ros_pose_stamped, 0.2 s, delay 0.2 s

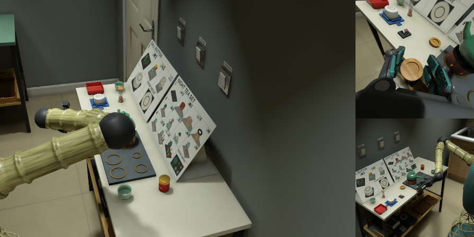R 620 125 78, 76 30 -58, 36 -93 0, 56. Base. Camera 125 -1215 1099, 51 65 -57, 82 -57 7
pose: {position: {x: 0.6200, y: 0.1249, z: 0.0778}, orientation: {x: -0.873, y: -0.162, z: -0.452, w: 0.085}}
gripper: {position: 0.0564}
base: {forward: 0.0000, left: 0.0000, turn_left: 0.000}

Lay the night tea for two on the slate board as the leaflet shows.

pose: {position: {x: 0.5699, y: 0.0701, z: 0.0803}, orientation: {x: -0.877, y: -0.137, z: -0.456, w: 0.069}}
gripper: {position: 0.0469}
